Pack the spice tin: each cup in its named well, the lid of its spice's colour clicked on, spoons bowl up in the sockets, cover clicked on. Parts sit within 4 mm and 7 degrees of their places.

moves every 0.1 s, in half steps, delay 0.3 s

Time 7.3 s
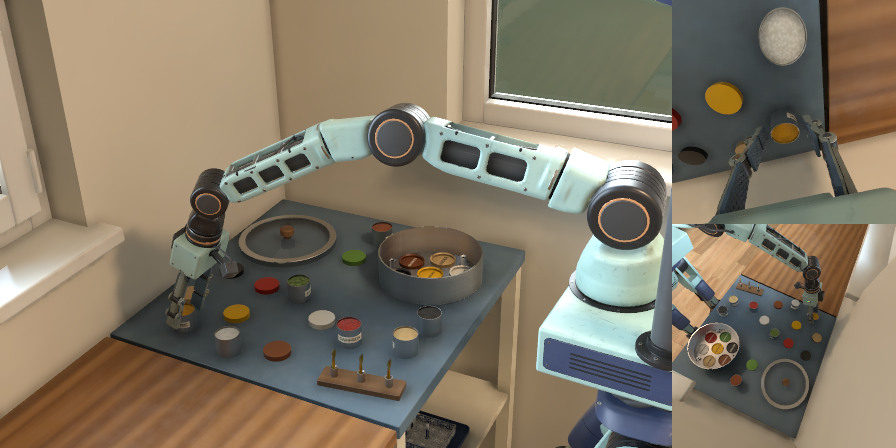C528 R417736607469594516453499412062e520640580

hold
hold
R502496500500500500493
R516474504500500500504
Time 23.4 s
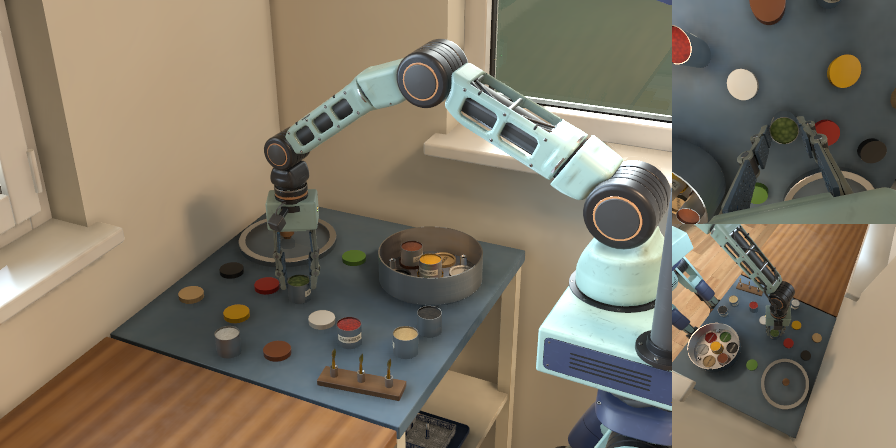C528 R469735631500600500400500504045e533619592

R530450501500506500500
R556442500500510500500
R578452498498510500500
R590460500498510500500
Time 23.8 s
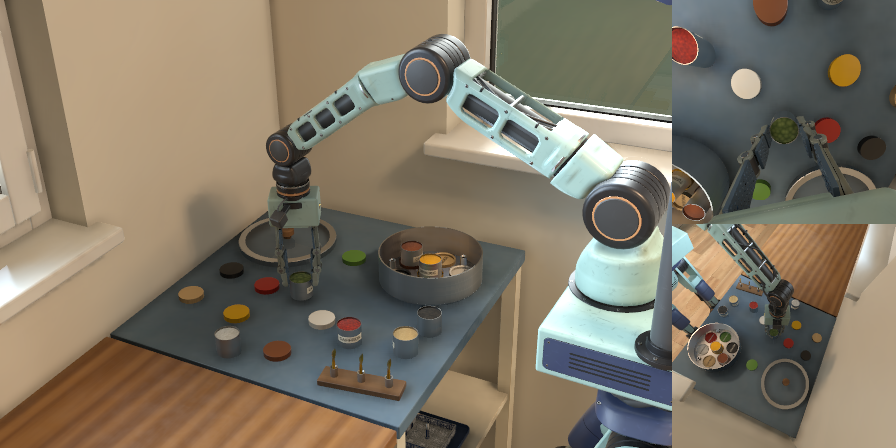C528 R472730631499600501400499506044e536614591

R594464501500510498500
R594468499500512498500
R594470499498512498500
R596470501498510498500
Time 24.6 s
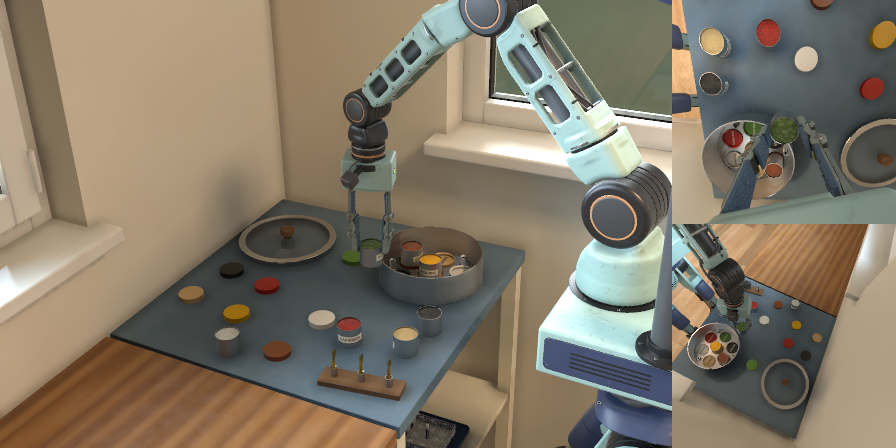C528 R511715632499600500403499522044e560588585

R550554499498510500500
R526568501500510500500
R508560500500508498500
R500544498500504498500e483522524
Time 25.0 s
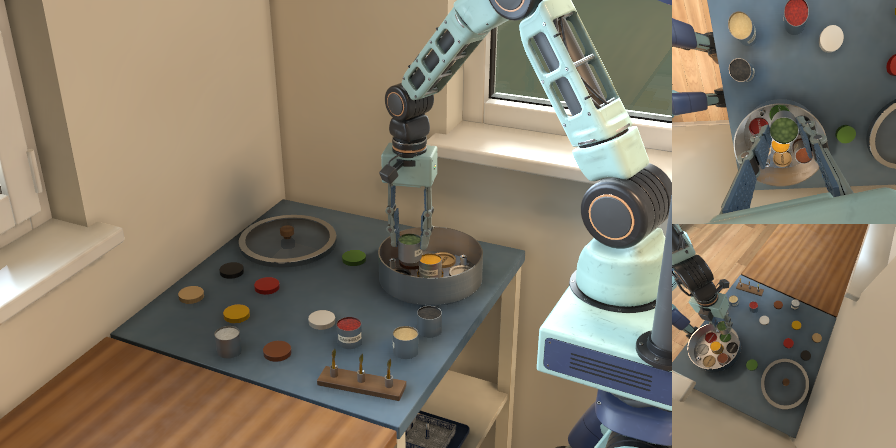C528 R527718632499600500404499530044e566585586

R498528500
hold
R500502500
hold
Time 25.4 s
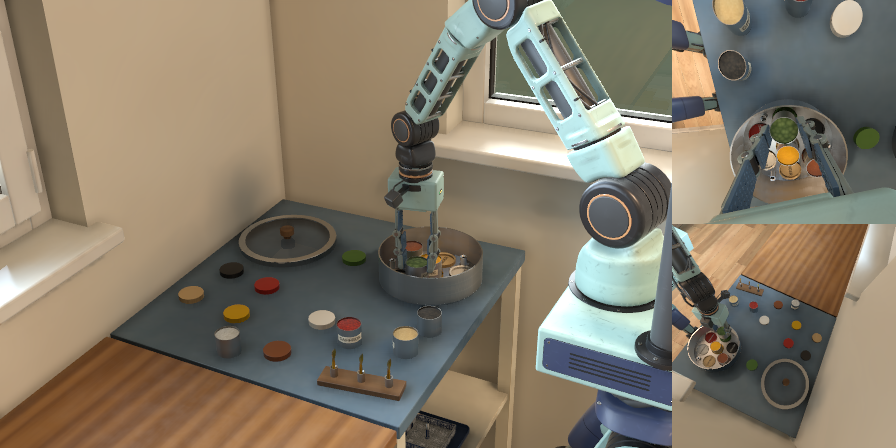C528 R528729632500600500406500533044e563589590

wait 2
R500512502
R500522502
R500524502
R500518502
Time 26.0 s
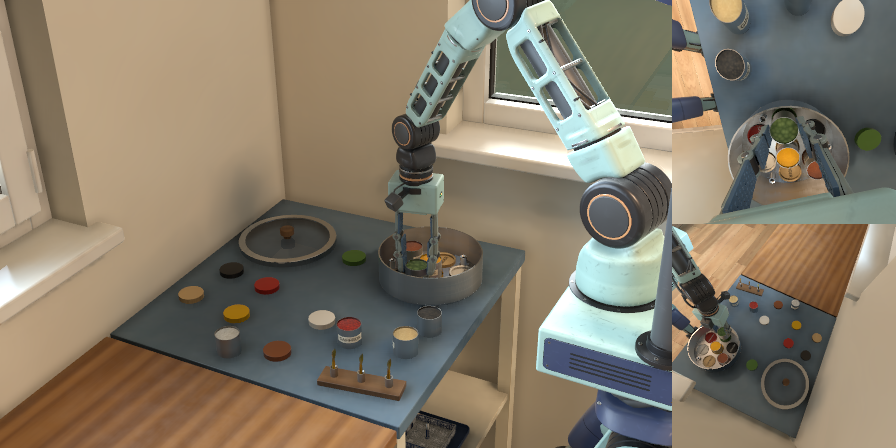C528 R528729632500600500406500533044e562590591

R500512500
R498508500
hold
R500502500
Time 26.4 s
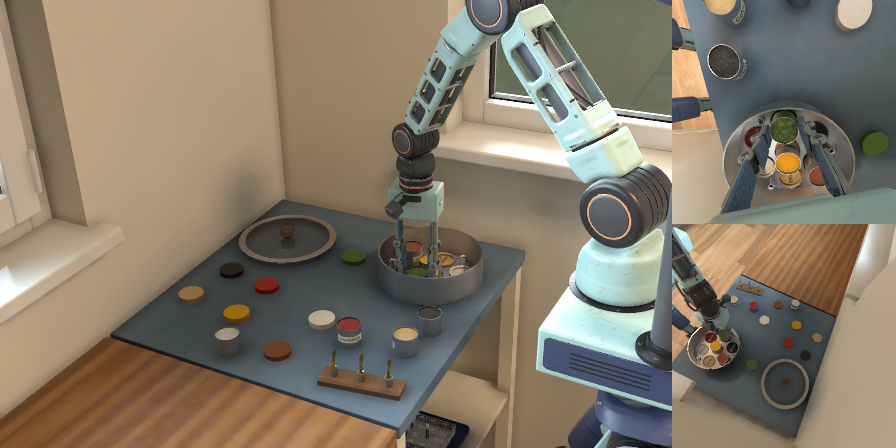C528 R528734632500600500406500533044e560592593

hold
hold
R500502500500500500510
R500502500500500500508
hold
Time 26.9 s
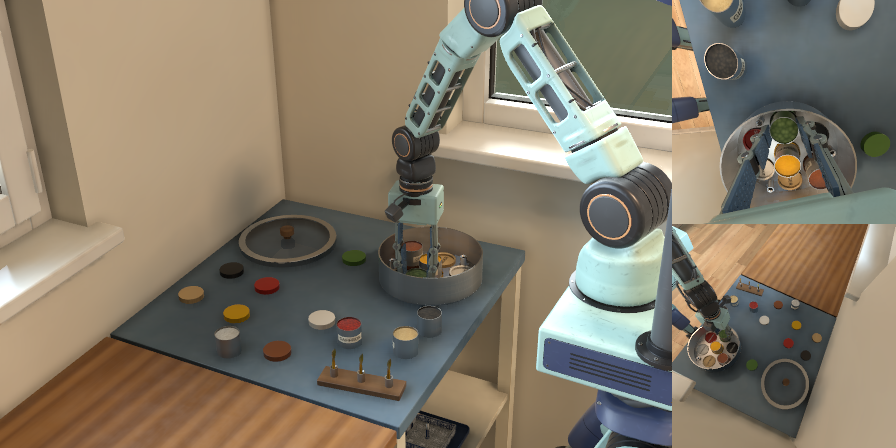C528 R528735632500600500406500533044e560593594

hold
R500490500
R500474500
R498458496500496500500
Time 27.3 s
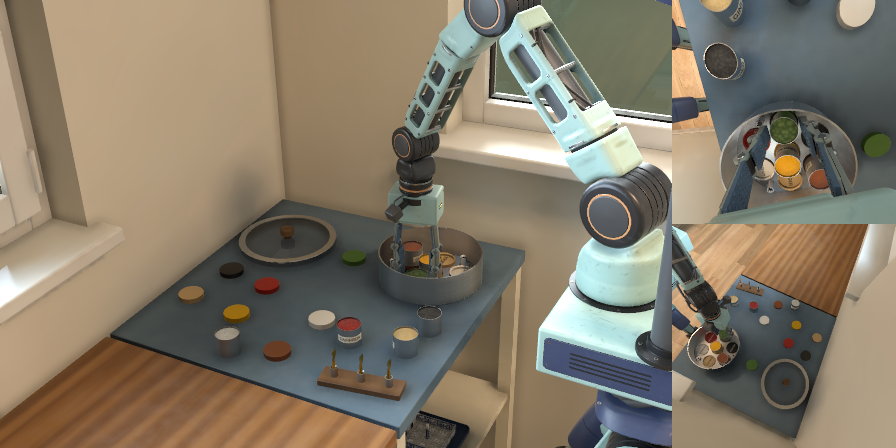C528 R528735632500600500406500533053e560593594

R490442490500486500500
R477444475500476500500
R461460455500468500500
R452480443500466500509
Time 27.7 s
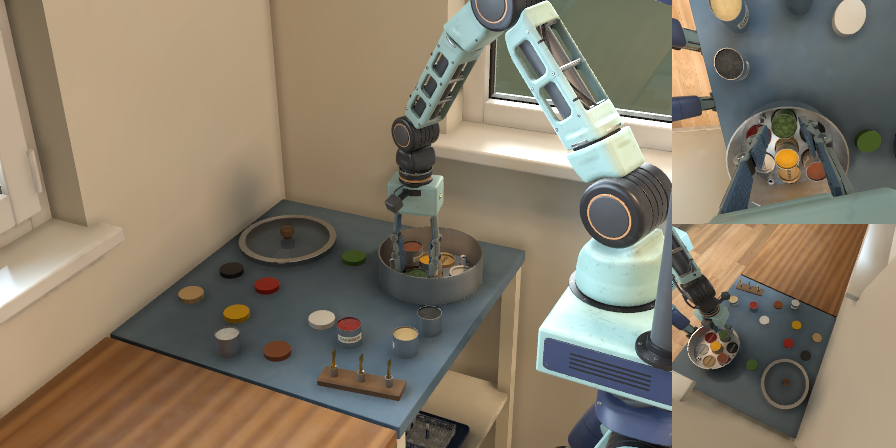C528 R527726631499600500404499529053e563588589

R448494439500466500500
R448502437500466500500
R448506437500466500500
R446506439500466500500
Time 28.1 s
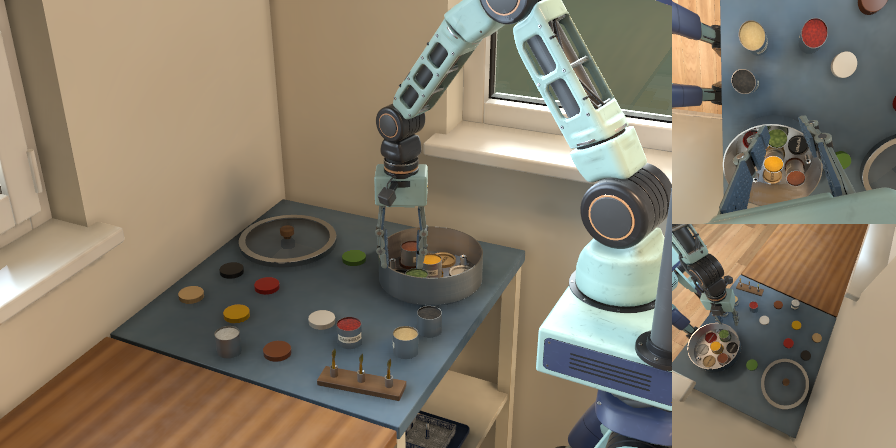C528 R518721620499600500400499505062e563585583

R446506439500466500500
R448508439498466500500
R450510441498468500500
R453512447500470502500
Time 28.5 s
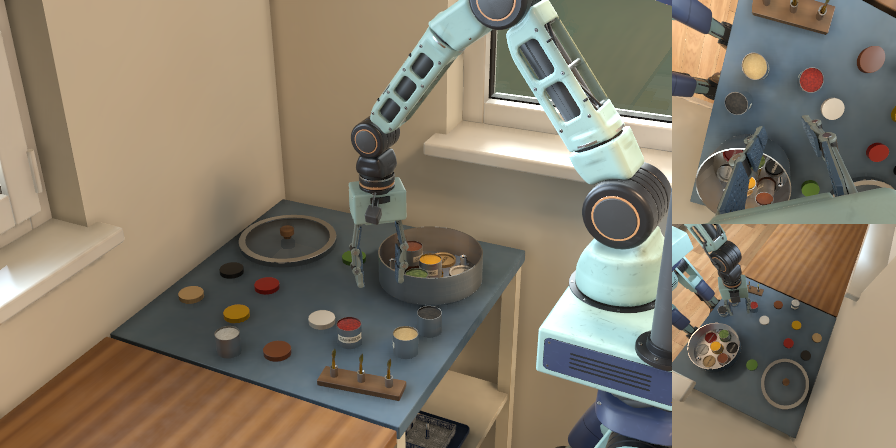C528 R506722606500600501402500479062e558586578

R459514455500474502500
R473516467500482500500
R486516484500492500500
R496512496
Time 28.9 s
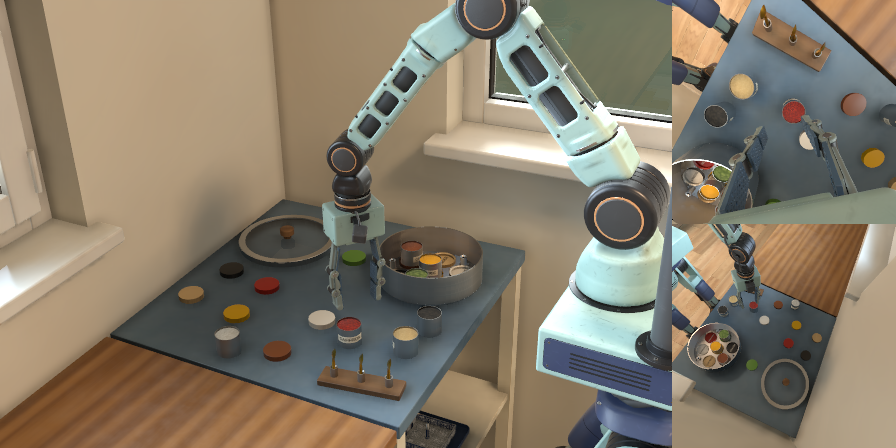C528 R496724594499600500410500457062e552589576

R500506500
hold
hold
hold
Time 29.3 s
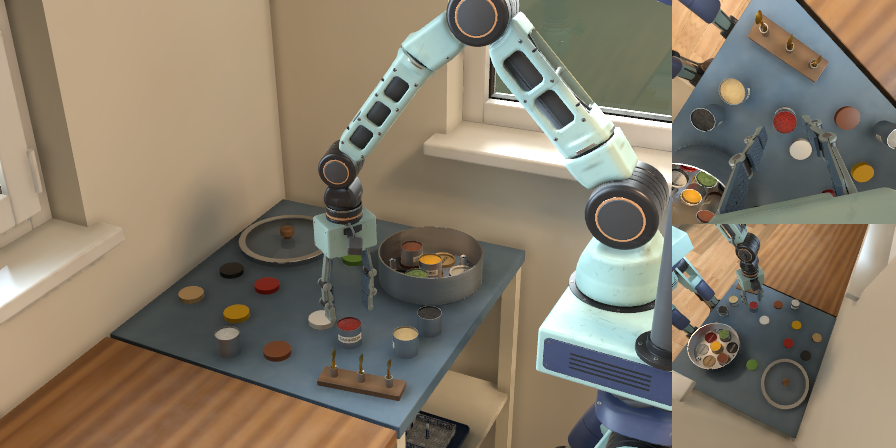C528 R495727592500600500411500454062e550591575

hold
R498520500
R496538498500498500500
R498542498
R500530500
R500516500
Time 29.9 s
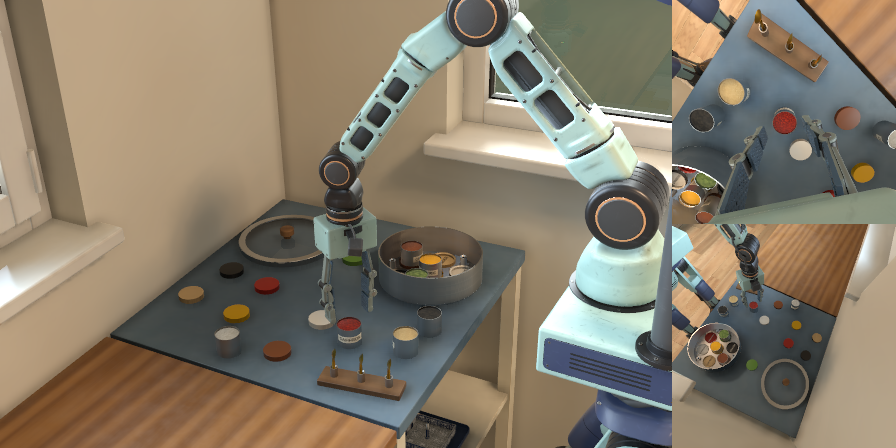C528 R495730592499600500411500454062e547593576

R500506500
R500502500
R500500500500500500478
R500500500
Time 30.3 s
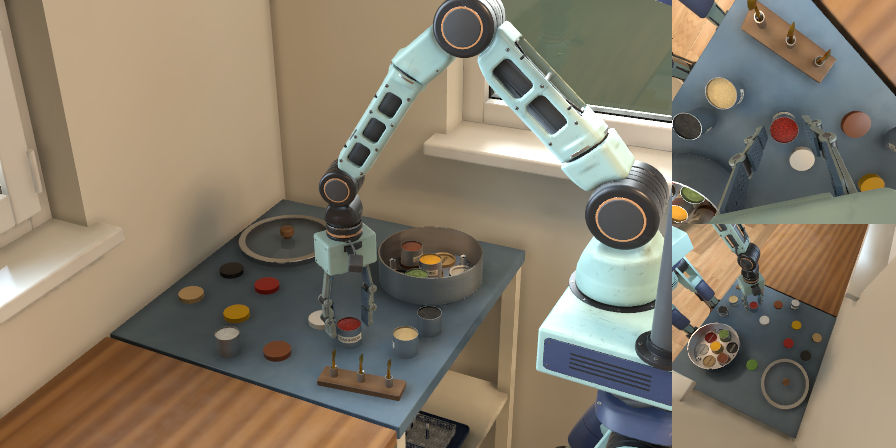C528 R494735592500600500412500453062e545595577

hold
hold
hold
hold
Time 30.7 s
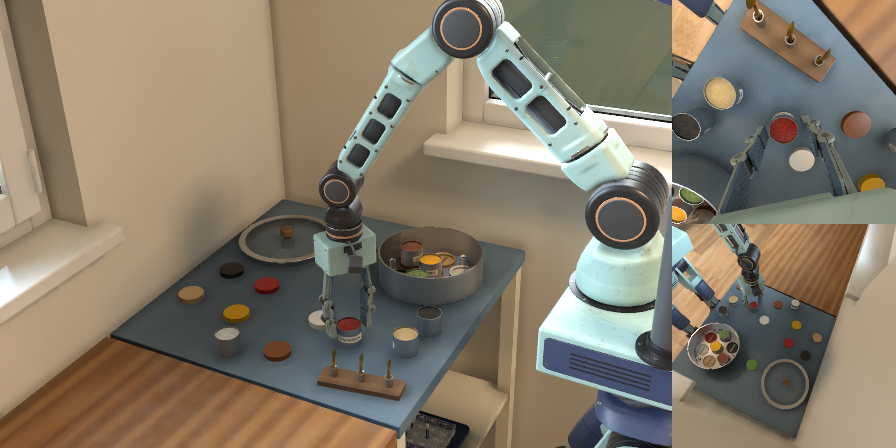C528 R494736592500600500412500453048e545595577

R502496500500500500494
R508470506
R516442514500498500500
R537432531
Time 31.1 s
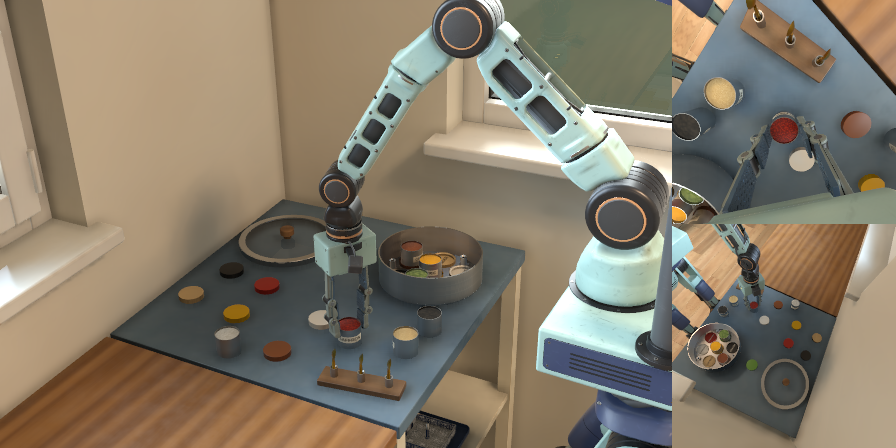C528 R494735592499600500412500453045e545595577

R561444548498496500500
R574458558498496500500
R580468562500496498500
R580474562500496498500e558478518
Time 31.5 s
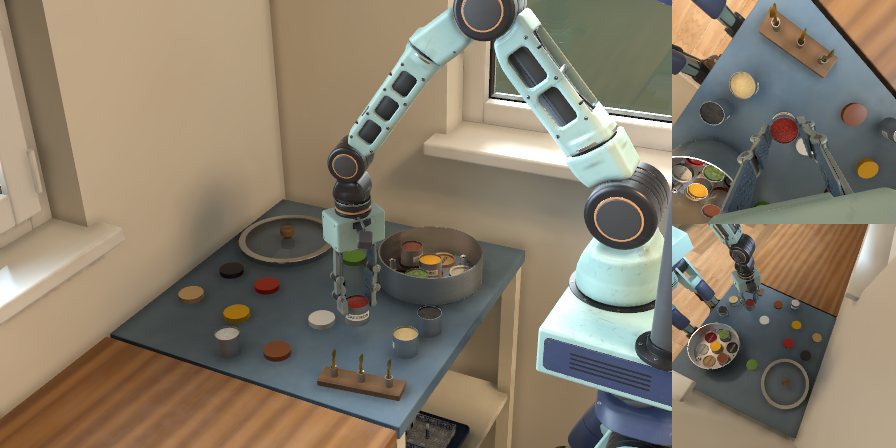C528 R502723598499600500412499452045e557587577

R580476562500496498500e556480517
R580476562
R582476564502496498500
R582482564
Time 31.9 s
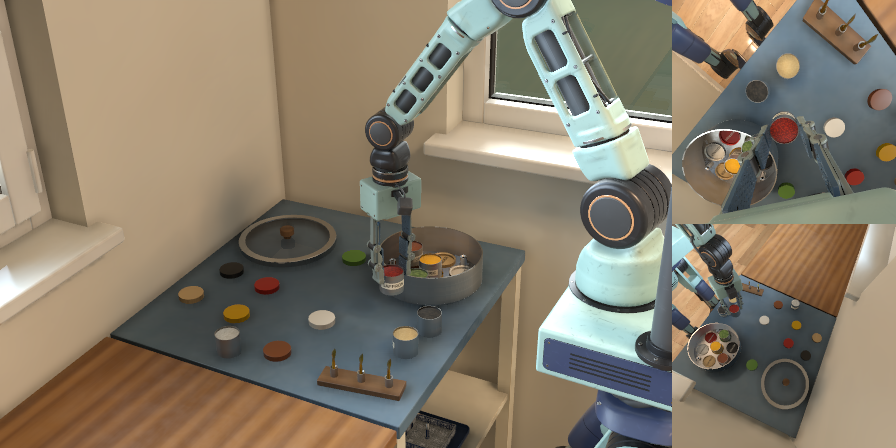C528 R519717612499600500414499449045e570581581

R580492562500496500500
R569522554500496500500
R555550543
R533566527500498498500
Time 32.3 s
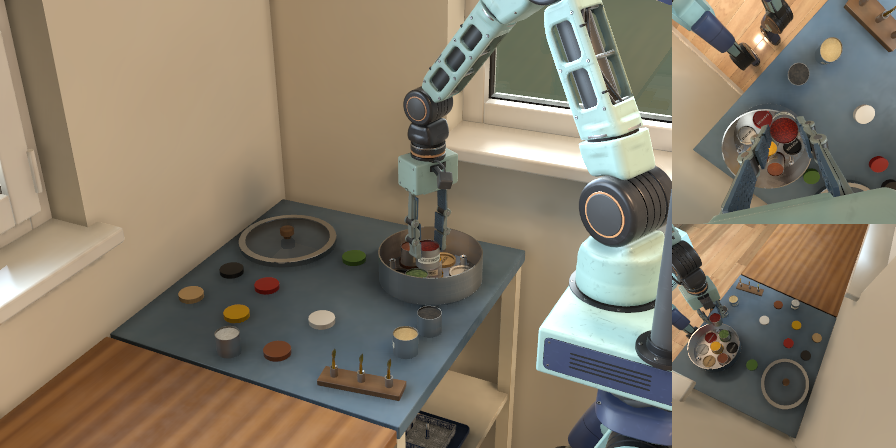C528 R537713626499600500415499447045e579579583

R512562510
R502546502502498500500
R500526498
R500510498
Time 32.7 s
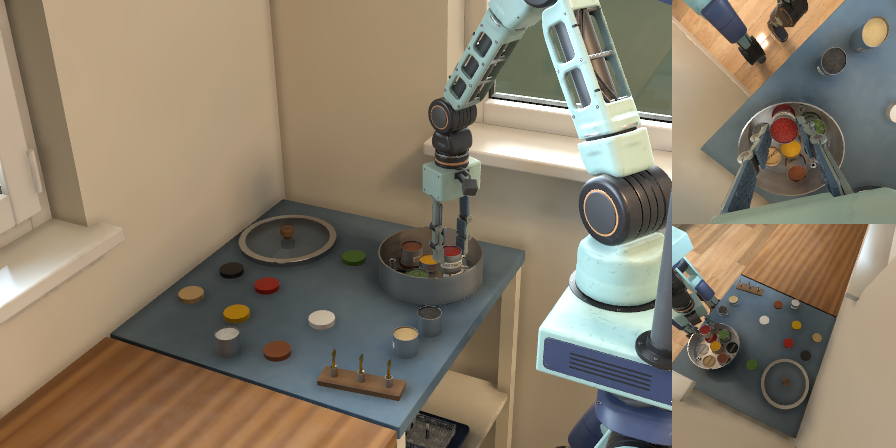C528 R545726633500600500416499445045e578584593

hold
R500500500
hold
hold
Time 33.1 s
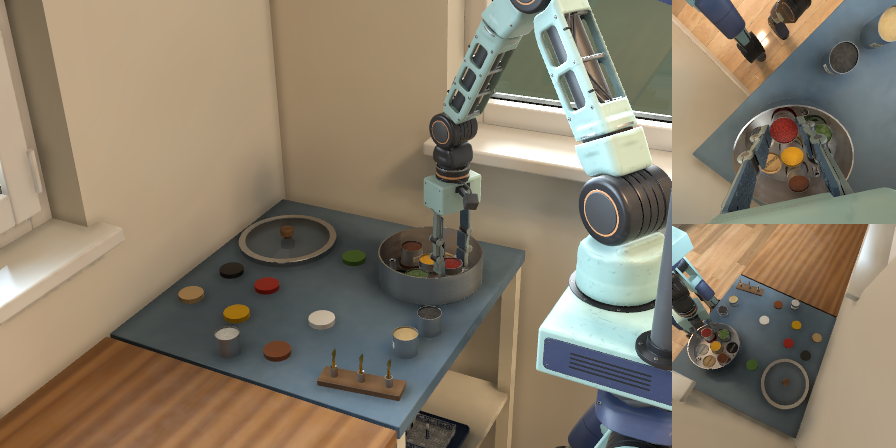C528 R545729633499600500417500445045e576586595

R498512500
R498524500
R498524500
R500516500
R500512500
R500510500
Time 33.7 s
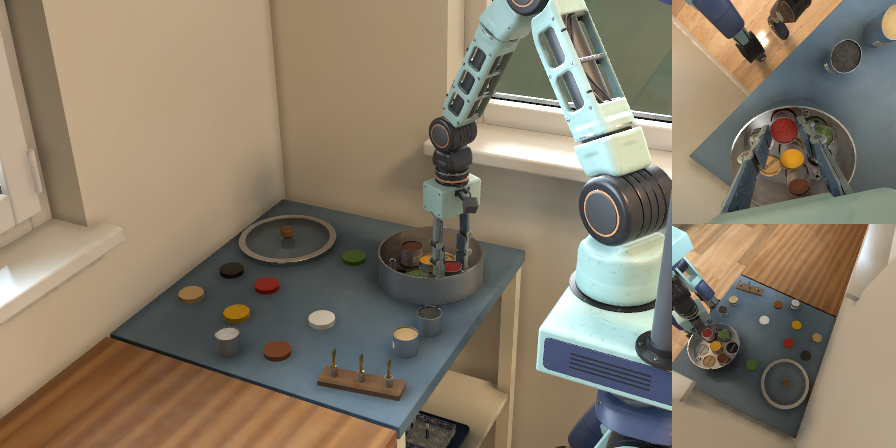C528 R545732633499600500417500445045e574588597

hold
hold
R500502500500500500510
R500502500500500500508
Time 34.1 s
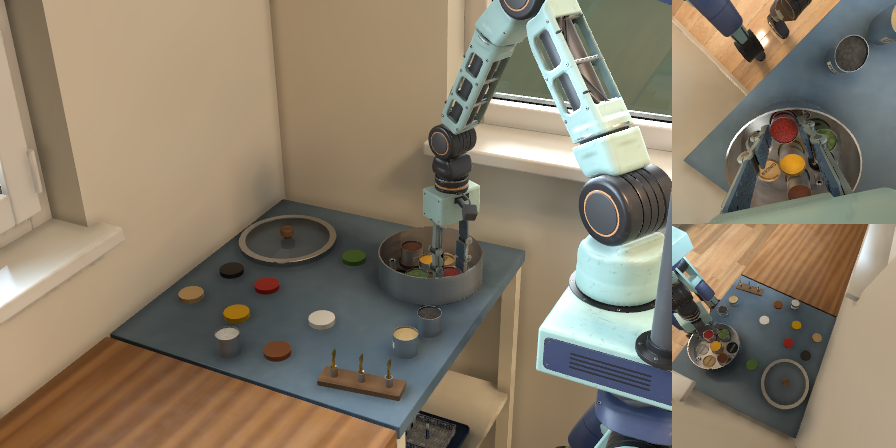C528 R545735633499600500417500445045e574589599

hold
hold
R500492500
R500476500
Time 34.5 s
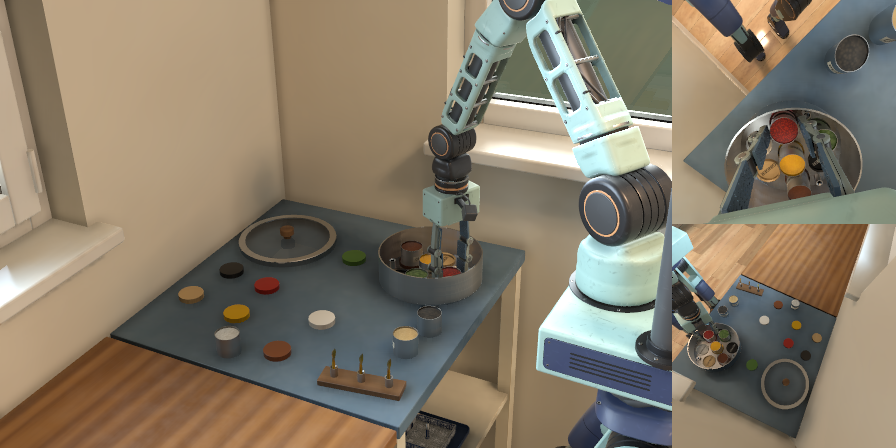C528 R545735633499600500417500445053e573589599

R498458494500494500500
R494442484500482500500
R487444466500472500500
R477462445500466500500
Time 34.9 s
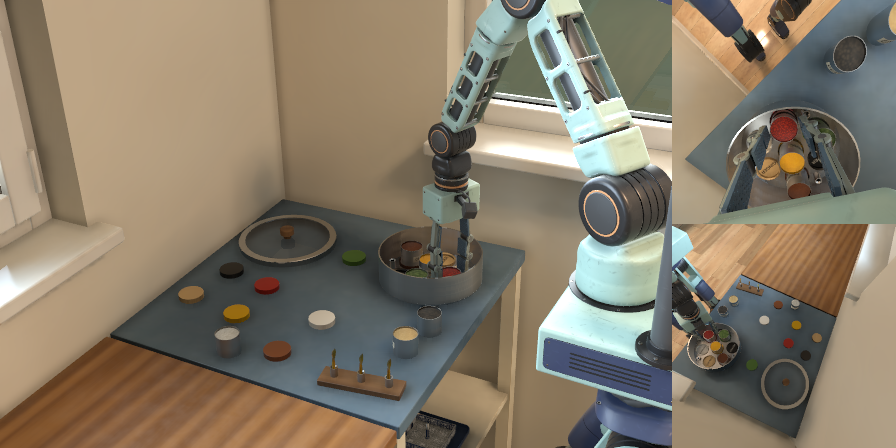C528 R545732633499600500417500445053e576586596

R470484429500464498509
R468498423500464498500
R468506425498464500500
R468512423498464500500
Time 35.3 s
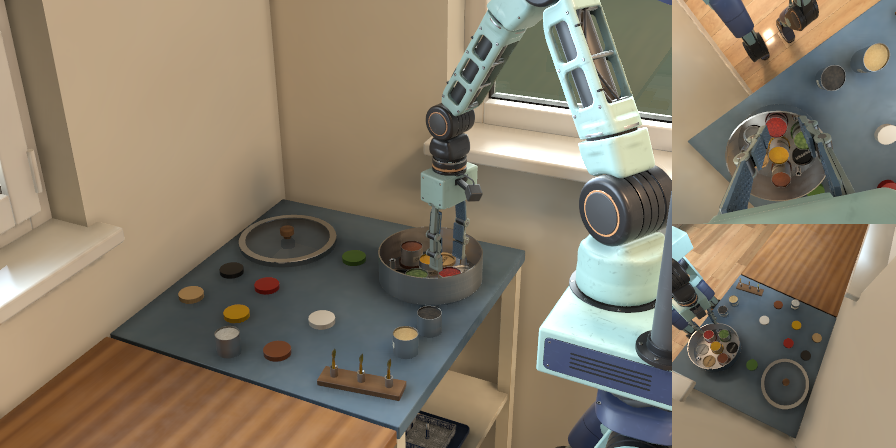C528 R541722623499600501431500428053e578580586

R474514431498468500500
R478516443498472500500
R485518462498480500500
R490518482500490500500
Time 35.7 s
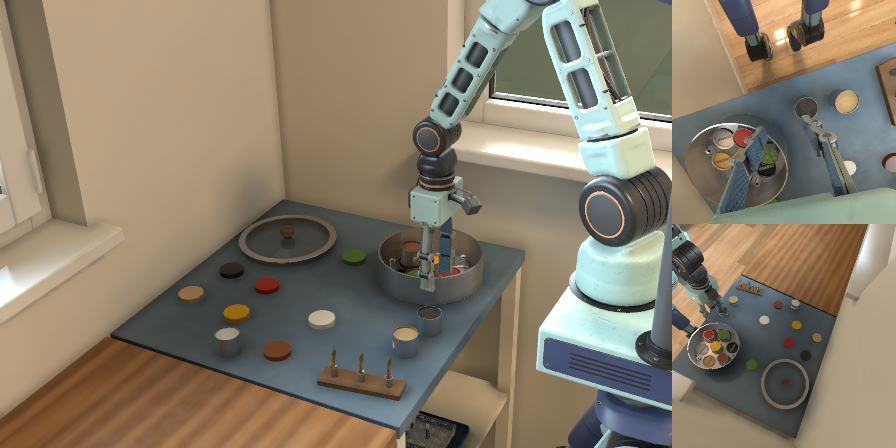C528 R535723607500600501452501412062e575579581

R496514492
hold
R500502500
hold
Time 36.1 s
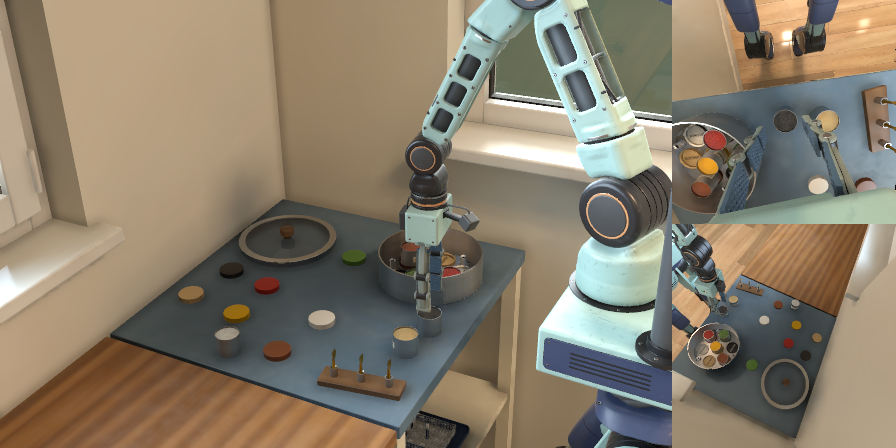C528 R532727600500600501464501407062e571581581

hold
hold
R500520500
R500538500
R498540500
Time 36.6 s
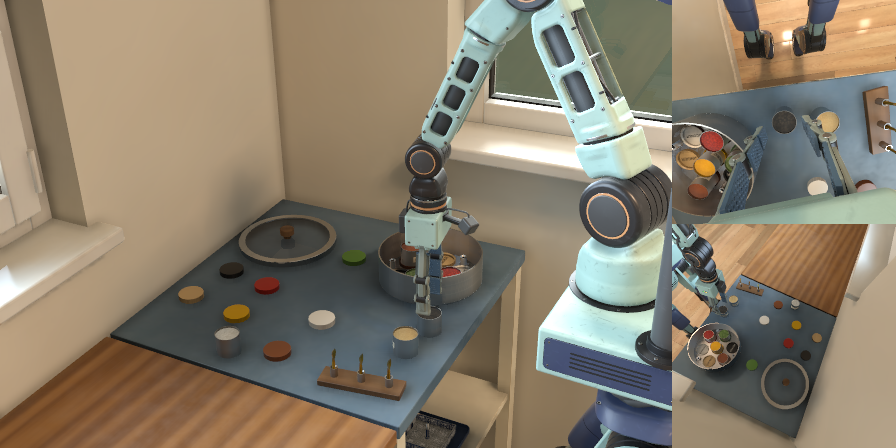C528 R532727599500600500464500407062e571581582

R498528500
R500518500500500502500
hold
R502502500
